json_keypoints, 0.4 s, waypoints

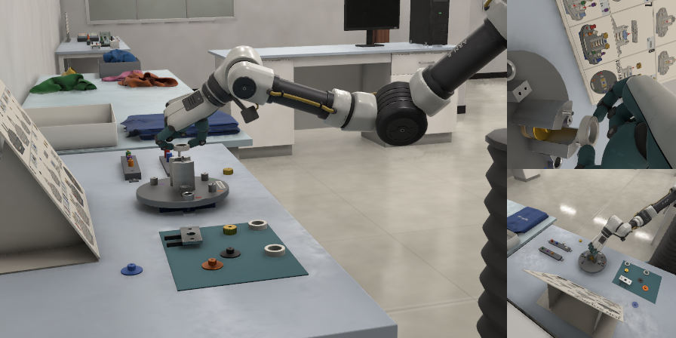R 580 -561 112, 11 -58 -81, 98 19 0, 17, tips 17 25 106, 17 68 108, 6 45 63, -10 43 57, -22 42 51. Base. Camera 746 770 407, -23 -94 -25, -97 24 -2
{"arm": {"points": [566.6, -492.3, 209.1, 561.8, -564.9, 111.9, 598.1, -557.8, 111.8], "thumb": [17.3, 24.7, 106.1], "index": [17.4, 68.5, 107.6], "middle": [6.2, 45.1, 62.9], "ring": [-9.9, 42.7, 56.5], "little": [-22.1, 41.7, 51.1]}, "base": [0.0, 0.0, 0.000]}

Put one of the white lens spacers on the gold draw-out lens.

{"arm": {"points": [567.4, -495.7, 191.5, 565.0, -567.7, 94.2, 597.8, -561.1, 94.2], "thumb": [17.3, 27.2, 105.6], "index": [17.4, 66.5, 106.6], "middle": [6.2, 44.1, 64.9], "ring": [-9.9, 42.2, 58.0], "little": [-21.1, 41.2, 52.6]}}
